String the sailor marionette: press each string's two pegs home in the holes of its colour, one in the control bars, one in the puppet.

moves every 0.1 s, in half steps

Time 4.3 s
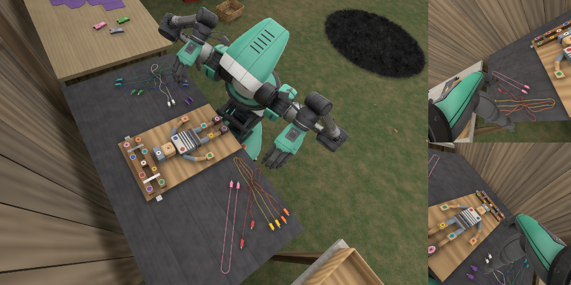C562 R491665411500600500438501422096t515488623i521606624m504606625r487607622l472604602e464664487 L572667330500600499562500578096t515512623i521394624m504394625r487393622l472396602e646679355

Lt504500500i500501500m500501500r500501500l500501500
Lt507485502i500503501m500517500r500512501l501513506
Lt505471502i500517504m500525501r500525503l498517507
Lt502461501i501525504m499519503r498525502l495522507
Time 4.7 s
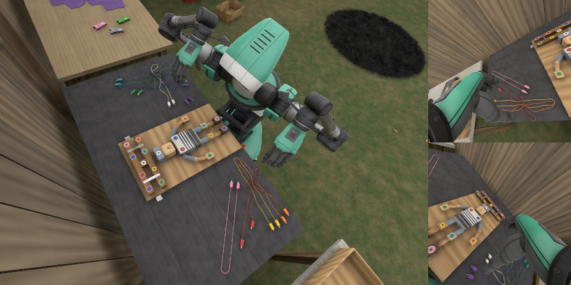C562 R491665411501600500438501422096t515488623i521606624m504606625r487607622l472604602e464664487 L571667330500600499562500578077t521497625i521400626m504409626r487406623l472407608e646679355

Li501525502m500522497r498525499l497523504
Li500519500m500522495r500524496l501522501
Li499514498m501521494r502523494l505521499
Li499511497m501517495r503521491l507519496
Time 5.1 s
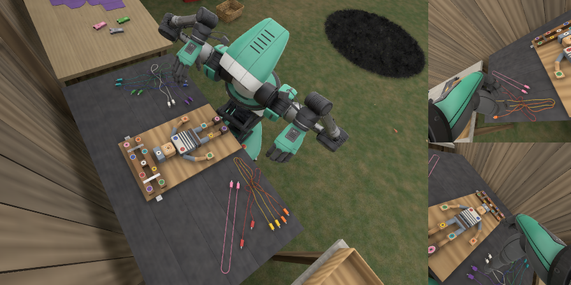C562 R491665411501600500438501422096t515488623i521606624m504606625r487607622l472604602e464664487 L572667330500600499562500578019t521470625i521432627m504439622r487443619l472439611e646679355

Li500507498m501516495r503520489l508518494
Li500503499m500514495r502518487l507517492
Lr502517486l506516490
Lr502515484l505513490
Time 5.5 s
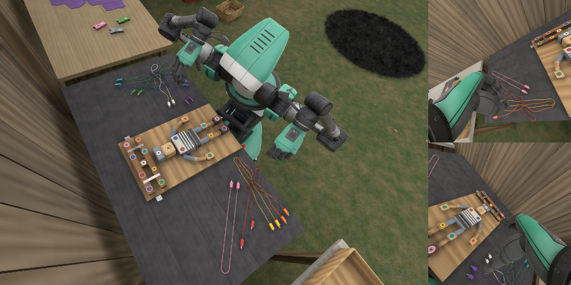C562 R491665411501600500438501422096t515488623i521606624m504606625r487607622l472604602e464664487 L572667330500600499562500578008t521469625i521437626m504455616r490467602l480462600e646679355

Lr502511485l504509491
Lr501506488l503505492
Rt508507501i500498500m500491500r500492500l500494503 Lr500502491l503503493
Rt507523501i500492502m500476500r500482502l499487506 Lr500500492l503502494
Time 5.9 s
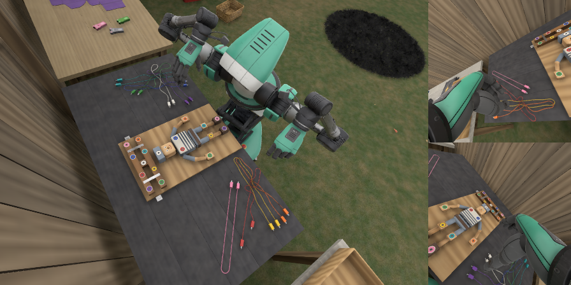C562 R491665411501600500438501422094t519493624i521604625m504600625r488601622l472600604e464664487 L572667330500600499562500578008t521469625i521437626m504456616r492474587l482470589e646679355

Rt504536501i501475504m500478501r499475502l497478508 Lr500499493l503501494
Rt501533500i501475503m499481501r498475500l496477506 Lr500499493l502501494
Ri500475501m500479497r499476497l498477503 Lr499498493l502500494
Ri499482498m500479495r501477494l503479500 Lr499498493l502500494
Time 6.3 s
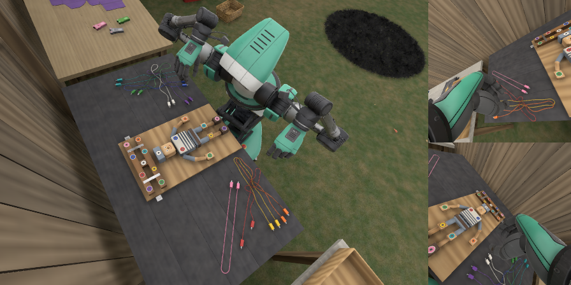C562 R491665411501600500438501422028t522529625i522573628m504570625r486569621l468571612e464664487 L572667330500600499562500578008t521469625i521437626m504456616r492473577l482471581e646679355

Ri499487498m501480495r502478492l507480498 Lr499497494l502500494
Ri500493498m501483495r503480490l508481495 Lr499497494l502499494
Rm501484494r503481488l508482493 Lr499497494l502499494
Ri500499499r502483486l507483491 Lr500497496l501499494
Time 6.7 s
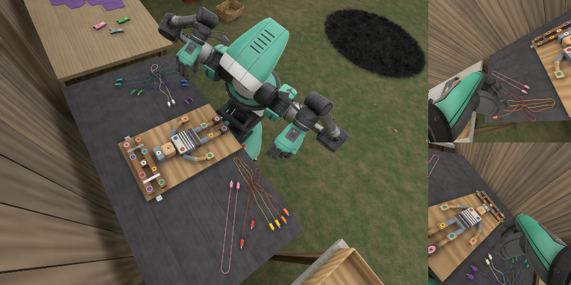C562 R491665411501600500438501422010t522531625i521563626m505548617r489542608l478546605e464664487 L572667330500600499562500578008t521469625i521437626m504456616r491469569l482471574e646679355

Rr502485485l506485490 Ll501499494
Rr502487484l504490491 Lr500499499l501498494
Rr501492486l503494493 Ll501498494
Rr501496489l503497494 Ll500498494
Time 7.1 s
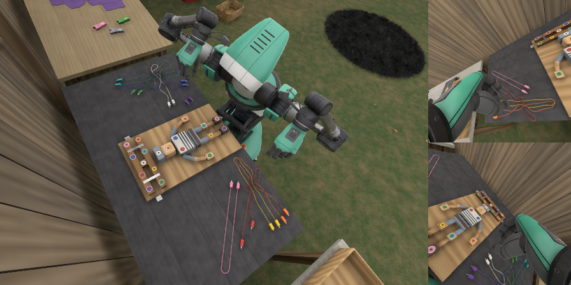C562 R491665411501600500438501422008t522531625i521563625m505545616r492527589l481532594e464664487 L572667330500600499562500578008t521469625i521437626m504456616r491467567l481469566e646679355

R501496501r500499491l503498494 L501494501l500497495
R503486503r500500492l503499494e497494492 L503486503l500497495e496494496
R504472504499500501500r500501492l503499494e497486489 L504472504499500501500e493486496
R504460504r500502493l502499494e499474493 L504460504e496472499
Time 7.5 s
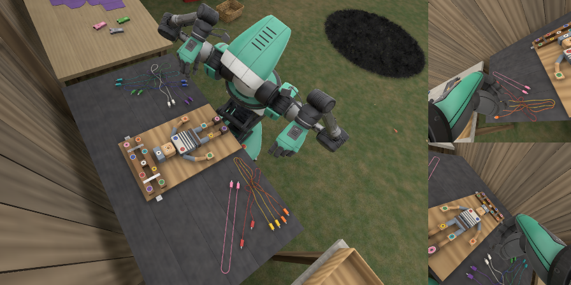C562 R491661412500600500438500422008t522531625i521563625m505545616r492527578l482529586e464663485 L572663330500600499562501578008t521469625i521437626m504456616r491467567l480466561e645678355

R503454506r499502493l502499494e501466496 L504454504e496462501
R501444504r499503494l502500494e506456497 L501446504e494454503
R501444501500500500500r499503494l502500494e507454496 L500444503e492452503
R501450501r499503495l502501494e507456501 L500450500e497454506
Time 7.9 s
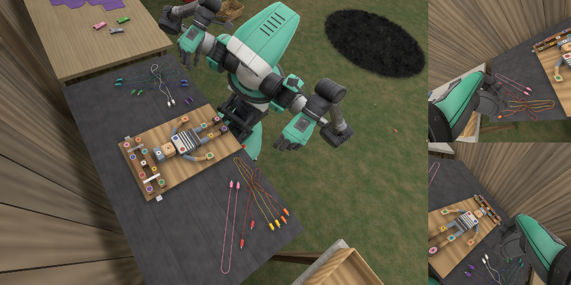C562 R492650413500600500438500422008t522531625i521563625m505545616r491531570l482529578e465654485 L572652331499600498562502578008t521469625i521437626m504456616r491467567l480466560e644669355

R500456500l502501494e506456506 L500454500e500454508
R500456500l501501494e507456510 L500458500e504454510
R500456500l501501494e507456510 L500458500e503456508
R500458500l501502494e507458507 L500458500e503458508
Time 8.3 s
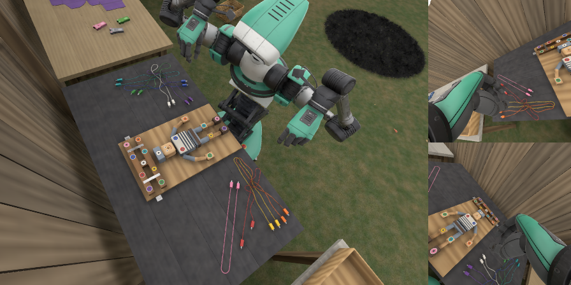C562 R492641413500600500438500422008t522531625i521563625m505545616r491533567l481530571e467645486 L573643331500600499562501578008t521469625i521437626m504456616r491467567l480466560e644660357

R500458500l501502494e507458507 L500458500e503458508
R500456500l501502494e507458507 L500456500e500456508
R500458500l500502494e507458507 L500458500e500458508
R501458499l500503495e507458507 L500458500e500458508
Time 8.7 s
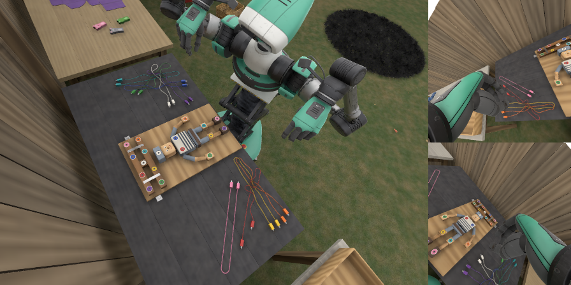C562 R492633413500600500438500422008t522531625i521563625m505545616r491533567l480532565e468637487 L572635331500600499562501578008t521469625i521437626m504456616r491467567l480466560e644651359

R501460499l501503496e506460508 L500462500e502460507
R499454499e507456507 L499456499e499456507
R499454499e509454508 L499454499e497452509
R499458499e507458507 L499456499e499456507
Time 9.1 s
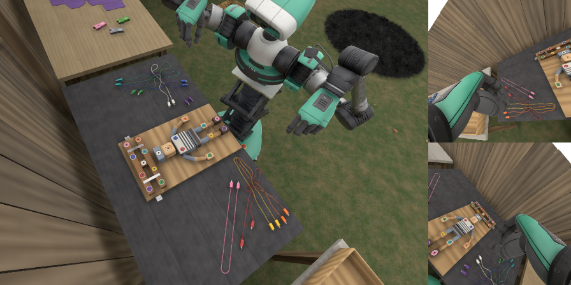C562 R492624412500600500438500422008t522531625i521563625m505545616r491532567l480534561e470628488 L572626331500600498562501578008t521469625i521437626m504456616r491467567l480466560e644642360

R500458500e507458507 L500458500e497458506
R499454499e509456506 L499456499e496456507
R499460499e506460506 L499462499e497460506
R499460499e506460503 L500460497e494462506
